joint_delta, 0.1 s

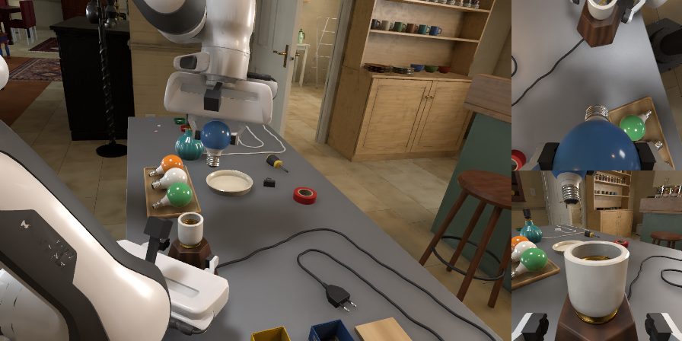R joints 16 30 1 128 137 73 14, 614 -57 75, 52 86 0, 86 -52 0, 80. L joints 43 22 -29 96 27 67 84, 663 109 220, -8 -24 -97, -98 20 3, 59. Camera 629 -494 441, 17 89 -43, 98 -15 10

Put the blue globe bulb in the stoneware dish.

R494482497519492504503500 L427512508500561525401495
